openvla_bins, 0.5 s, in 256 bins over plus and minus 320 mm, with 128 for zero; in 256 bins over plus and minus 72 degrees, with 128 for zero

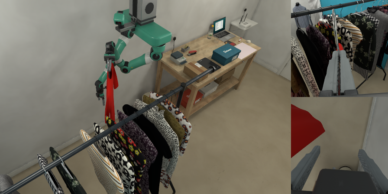R -445 49 2108, -6 69 72, -63 -59 51, 80. L -270 -202 1537, 4 85 -52, -100 0 -8, 3. Base. Camera 2557, 6 -69 -72

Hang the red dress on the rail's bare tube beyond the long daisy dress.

128 128 128 128 128 128 255 128 128 128 128 128 128 0 64 128 128
